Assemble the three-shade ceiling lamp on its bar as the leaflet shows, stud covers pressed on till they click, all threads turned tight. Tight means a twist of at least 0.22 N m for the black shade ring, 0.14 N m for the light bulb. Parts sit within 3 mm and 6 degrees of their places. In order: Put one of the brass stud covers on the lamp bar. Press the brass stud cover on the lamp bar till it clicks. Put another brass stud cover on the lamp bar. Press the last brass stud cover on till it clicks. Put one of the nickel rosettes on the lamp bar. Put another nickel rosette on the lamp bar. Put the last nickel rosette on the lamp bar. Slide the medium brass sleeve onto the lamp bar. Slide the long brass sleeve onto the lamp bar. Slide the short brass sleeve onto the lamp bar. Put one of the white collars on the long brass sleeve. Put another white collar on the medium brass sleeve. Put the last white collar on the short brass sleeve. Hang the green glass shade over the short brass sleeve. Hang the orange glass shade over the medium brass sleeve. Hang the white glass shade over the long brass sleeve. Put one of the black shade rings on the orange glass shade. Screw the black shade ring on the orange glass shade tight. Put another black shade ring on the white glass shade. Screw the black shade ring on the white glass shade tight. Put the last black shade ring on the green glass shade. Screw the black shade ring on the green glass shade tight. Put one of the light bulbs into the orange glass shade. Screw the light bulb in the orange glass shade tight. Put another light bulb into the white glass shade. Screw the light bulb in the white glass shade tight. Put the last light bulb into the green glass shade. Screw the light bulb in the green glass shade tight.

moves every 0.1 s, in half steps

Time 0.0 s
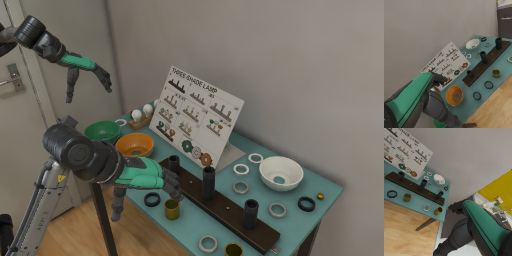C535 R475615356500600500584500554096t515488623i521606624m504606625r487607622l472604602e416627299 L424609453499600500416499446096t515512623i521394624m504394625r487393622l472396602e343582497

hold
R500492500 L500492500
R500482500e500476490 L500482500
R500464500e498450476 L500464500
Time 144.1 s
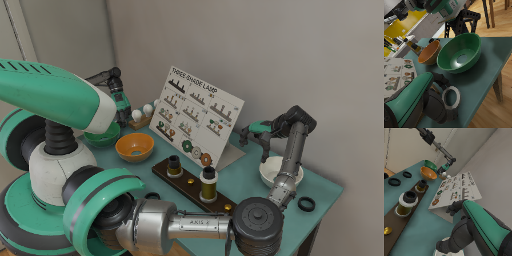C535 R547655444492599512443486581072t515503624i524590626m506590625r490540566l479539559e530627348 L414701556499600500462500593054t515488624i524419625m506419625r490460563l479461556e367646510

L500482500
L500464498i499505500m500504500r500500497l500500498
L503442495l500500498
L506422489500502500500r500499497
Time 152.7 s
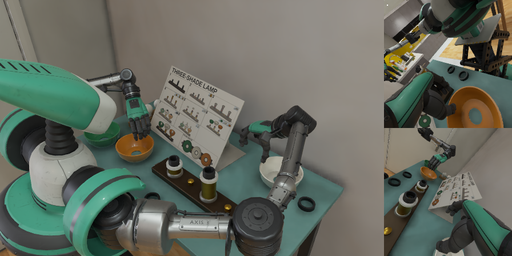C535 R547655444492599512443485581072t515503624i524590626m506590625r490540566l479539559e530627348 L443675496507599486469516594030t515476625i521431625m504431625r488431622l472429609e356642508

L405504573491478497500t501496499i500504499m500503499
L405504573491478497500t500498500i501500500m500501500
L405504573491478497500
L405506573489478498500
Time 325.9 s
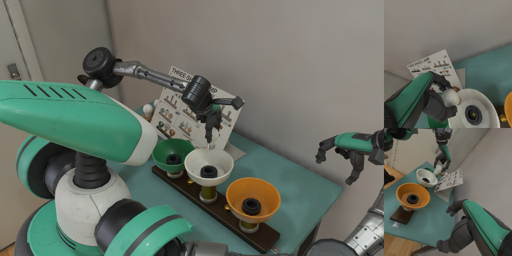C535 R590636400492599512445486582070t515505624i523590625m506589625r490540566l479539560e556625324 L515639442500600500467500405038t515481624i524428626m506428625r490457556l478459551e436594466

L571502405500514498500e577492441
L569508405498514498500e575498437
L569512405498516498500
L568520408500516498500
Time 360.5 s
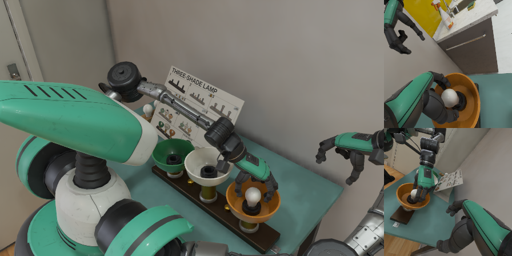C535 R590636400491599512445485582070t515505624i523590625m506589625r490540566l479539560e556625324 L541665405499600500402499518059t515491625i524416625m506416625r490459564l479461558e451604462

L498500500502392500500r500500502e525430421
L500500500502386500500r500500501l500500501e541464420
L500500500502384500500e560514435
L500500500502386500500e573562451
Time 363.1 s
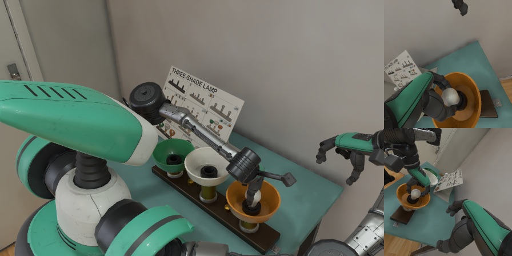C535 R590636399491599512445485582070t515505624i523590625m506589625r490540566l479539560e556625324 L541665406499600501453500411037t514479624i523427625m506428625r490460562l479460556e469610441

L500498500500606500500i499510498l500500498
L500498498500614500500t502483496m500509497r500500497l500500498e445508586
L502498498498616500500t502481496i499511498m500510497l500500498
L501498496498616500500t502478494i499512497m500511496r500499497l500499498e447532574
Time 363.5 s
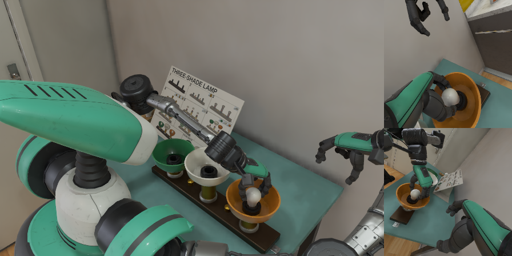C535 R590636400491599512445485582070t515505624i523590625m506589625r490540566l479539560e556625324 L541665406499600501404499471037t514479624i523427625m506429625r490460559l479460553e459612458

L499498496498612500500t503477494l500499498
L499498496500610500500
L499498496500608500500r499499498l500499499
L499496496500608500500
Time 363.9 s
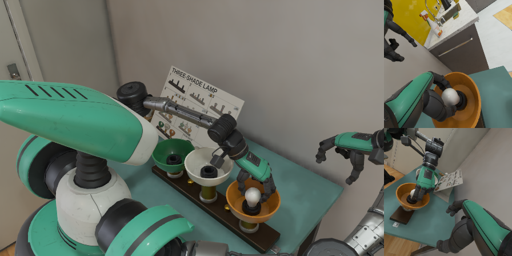C535 R590636400491599512445485582070t515505624i523590625m506589625r490540566l479539560e556625324 L541666406500600501407499537036t514479624i524428625m506429625r490459557l478459552e453622468

L499496496498608500500
L499498496498612500500t502481495i499510498m500509497r500498499l500500499
L499498494500616502500t500478494i499512498m500509497e558532444
L497498492500618502500t498477494e568498424
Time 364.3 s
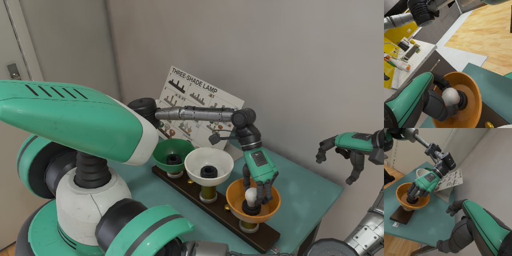C535 R590636400492599512445486582070t515505624i523590625m506589625r490540566l479539560e556625324 L542666406500600500468500595035t521479624i523428625m505430625r490457556l478459551e460633462

L495496493500594500500t495477494e556474432
L497494496500550500500t491477494e528478461
hold
Lt487477494i500509498m501509497
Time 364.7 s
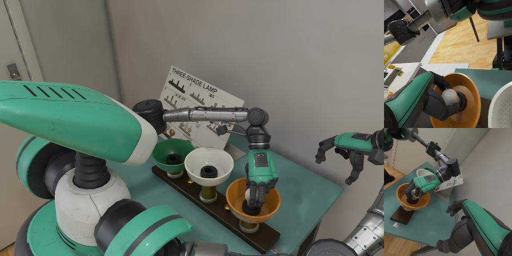C535 R590636400492599512445486582070t515505624i523590625m506589625r490540566l479539560e556625324 L541666405500600499498501600034t524479624i523429625m505430625r490457556l478459551e466630454

Lt486478494
Lt493489498i500505499m501505499
Lt501500500i499500500m500501500
L502492498t500501500i499499500m500499500e503482493
Lt499501500i499498500m500498500e499478496
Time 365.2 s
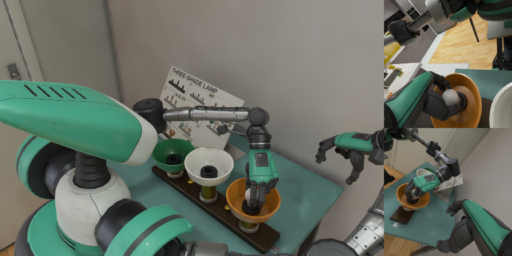C535 R590635400491599512445485582070t515505624i523590625m506589625r490540566l479539560e556625324 L542665405501600499499501600039t526482625i523428625m505429625r490457556l478459551e466629454

L500494500t498501500i500498500m500497500
Lt498500500i500497500m500497500
Lt495506500i500492500m500491500r500502504l500501503
Lt491510500i500490500m501489500
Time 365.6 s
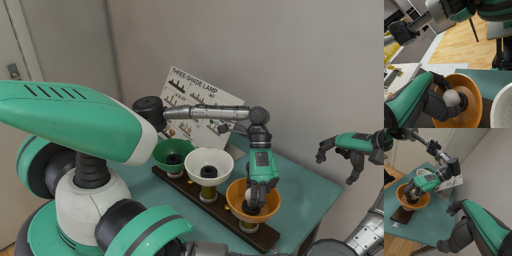C535 R590636400491599512445485582070t515505624i523590625m506589625r490540566l479539560e556625324 L542665405500600500499500600049t522486625i523422626m505422625r490458558l478459552e466627454

Lt491509499r500502507l501502506
Lt495504500i501496500r500500504l501501503
Lt498500500r500500504
L498498502r500500502l500500502
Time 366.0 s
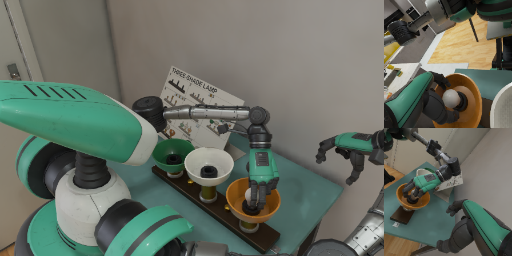C535 R590636400491599512445485582070t515505624i523590625m506589625r490540566l479539560e556625324 L541665405500600500499500600061t516492625i524416626m506416625r490459563l478461556e467627454

Li500499500r500500502
Lt500499500r500500502
Ll501500502
Lr500501501
Lr500501501
L498494500500498500500
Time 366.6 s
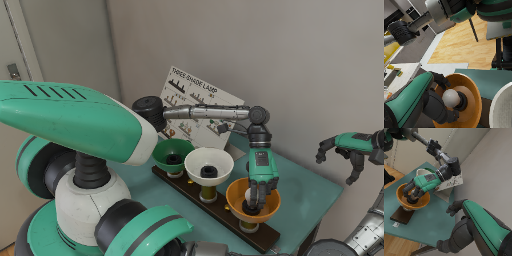C535 R590636400491599512445485582070t515505624i523590625m506589625r490540566l479539560e556625324 L541664405500600500499500600061t515491625i524416626m506416625r490460566l479461559e466627454

L498484500500492500500e491482508
L498466502500482500500e488470512
L495452507500472500500e477466522
L485444521500464500500
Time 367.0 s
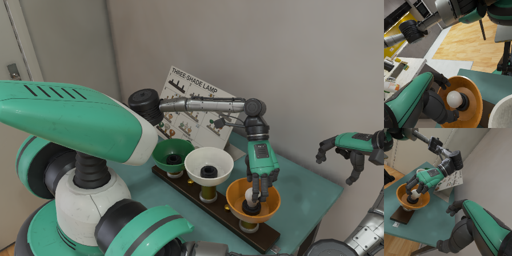C535 R590635399491599512445485582070t515505624i523590625m506589625r490540566l479539560e556625324 L541657406500600500485500599061t515491625i524415626m506416625r490460566l479461559e464623456

L474448541500456502500
L461462567498450502500
L449478585497446505500e405480575
L441488599497444505500e392484573
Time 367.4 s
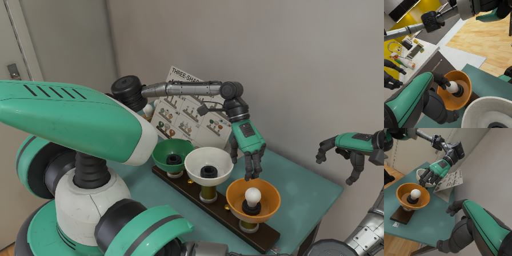C535 R590636400491599512445485582070t515505624i523590625m506589625r490540566l479539560e556625324 L532651420498600499451500587061t515491625i524415626m506416625r490460566l479461559e450618469

L438494602497444505500e392484560
L438498602497442505500
L438498602497442505500
L438500602495442505500
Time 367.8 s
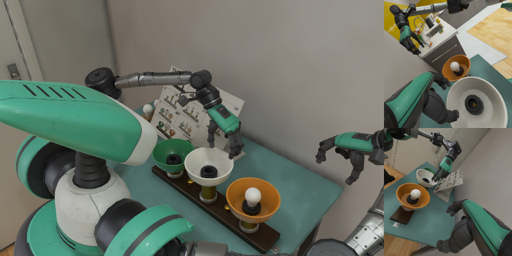C535 R590635399491599512445485582070t515505624i523590625m506589625r490540566l479539560e556625324 L520650441496600495420500560061t515491625i524415626m506416625r490460566l479461559e427616480

L438498604494442503500e394498520
L438498604494440503500e396496511
L436498602496440503500e401500504
L436500602496442503500e407508499
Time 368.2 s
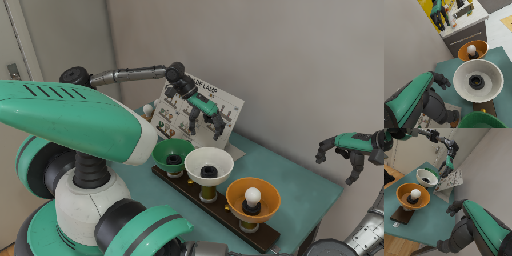C535 R590636400491599512445485582070t515505624i523590625m506589625r490540566l479539560e556625324 L507650462498599490403500522061t515491625i524415626m506416625r490460566l479461559e405616483

L438498604496442501500e414510494
L438500604494442501500e421512491
L436498602494442501500e429512487
L436498602496442501500e433512485
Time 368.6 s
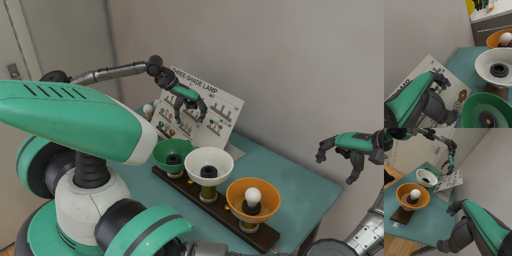C535 R590635400491599512445485582070t515505624i523590625m506589625r490540566l479539560e556625324 L495650483503599485402500481061t515491625i524415626m506416625r490460566l479461559e389619482

L436500602496440501500
L438500602496440499500
R500500500 L436500602496442499500
L436500602496442499500
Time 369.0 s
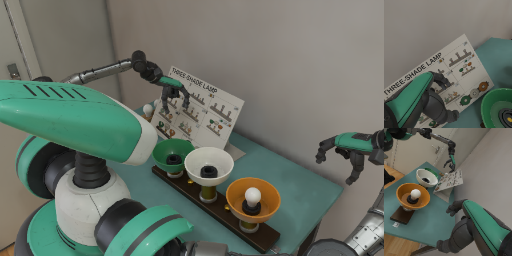C535 R590636400491599512445485582070t515505624i523590625m506589625r490540566l479539560e556625324 L484650501510598484415500447061t515491625i524415626m506416625r490460566l479461559e378622479

L436498602498442498500
L435500600497440496500
L436500602497440496500
L437500600497440496500
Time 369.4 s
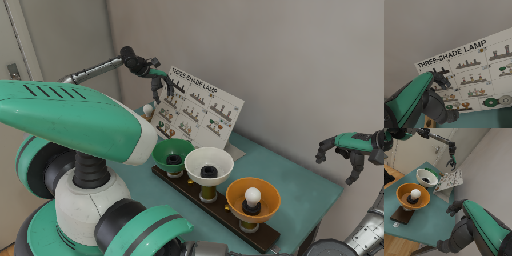C535 R590636400491599512445485582070t515505624i523590625m506589625r490540566l479539560e556625324 L470650525519597488448499414061t515491625i524415626m506416625r490460566l479461559e372625477

L437500600499442496500e497496494
L439504597499442496500
L441510595501444496500
L446530588501448496500
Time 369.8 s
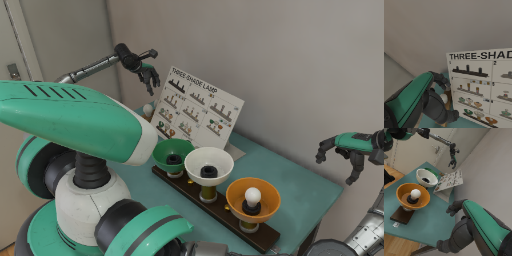C535 R590636400492599512445485582070t515505624i523590625m506589625r490540566l479539560e556625324 L458652545526596496486499401061t515491625i524415626m506416625r490460566l479461559e372625476

L451548581501452496500
L457570572500458498500
L462584563502462498500
L470586552502468498500
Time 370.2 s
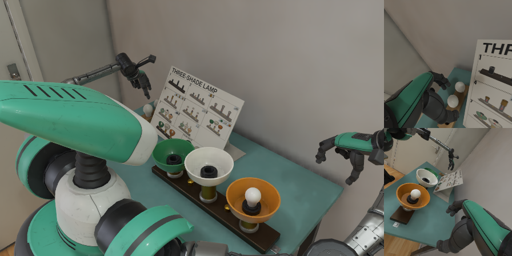C535 R590636400492599512445485582070t515505624i523590625m506589625r490540566l479539560e556625324 L450664558528596503512499401061t515491625i524415626m506416625r490460566l479461559e373627478

L476578540502476500500
L484558527502484500500
L492538513e505500503
L499516504500496500500
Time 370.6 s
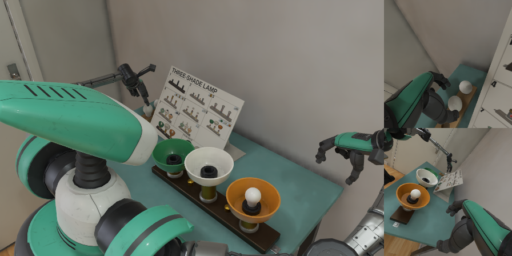C535 R590635400492599512445485582070t515505624i523590625m506589625r490540566l479539560e556625324 L446677565528596507525500403061t515491625i524415626m506416625r490460566l479461559e375629479

L500504500
hold
hold
L500508500
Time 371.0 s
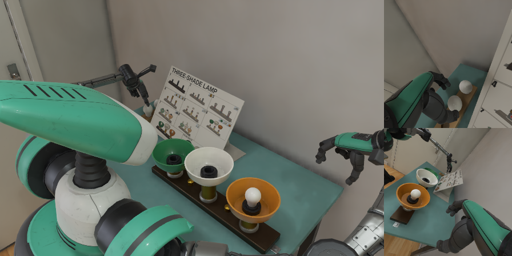C535 R590636400491599512445485582070t515505624i523590625m506589625r490540566l479539560e556625324 L446677565528596507526499403061t515491625i524415626m506416625r490460566l479461559e376629479

L502516498502500500500
L501530496
L501538494502502500500
L501540494
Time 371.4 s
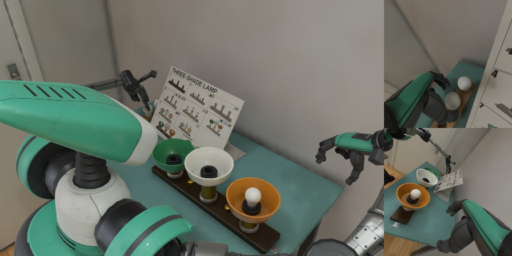C535 R590636400491599512445485582070t515505624i523590625m506589625r490540566l479539560e556625324 L446684564528596508525500403061t515491625i524415626m506416625r490460566l479461559e375630479

L502532498
L500524500
L500516500
hold
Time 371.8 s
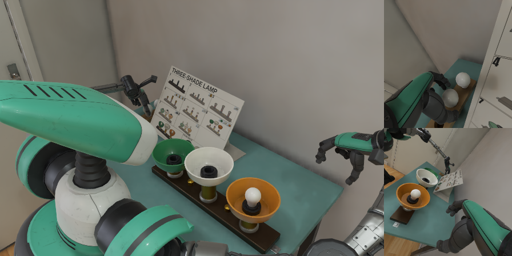C535 R590636400491599512445485582070t515505624i523590625m506589625r490540566l479539560e556625324 L447689564528596508525500403061t515491625i524415626m506416625r490460566l479461559e375631479

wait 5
L500498498
hold
hold
hold
Lt500496500i500505500m500505500
hold
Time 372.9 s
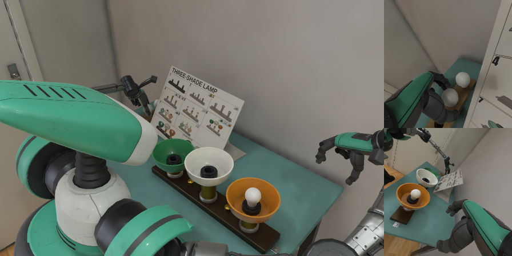C535 R590636400491599512445485582070t515505624i523590625m506589625r490540566l479539560e556625324 L447688563528596508525500403059t516490625i524416626m506417625r490460566l479461559e375631479

Lt499496500i500505500m500505500
Lt499496500i500505500m500505500
Lt500496500i500505500m500505500
Lt500496500i500505500m500505500
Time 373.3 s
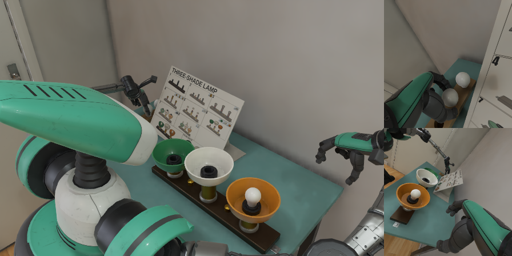C535 R590636400491599512445485582070t515505624i523590625m506589625r490540566l479539560e556625324 L447688563528596508525500403045t515485625i524424626m506425625r490460566l479461559e375631479

Lt500496500i500506500m500505500
Lt500496500i500506500m500505500
Lt500499500i500503500m500505500
Lm500501500
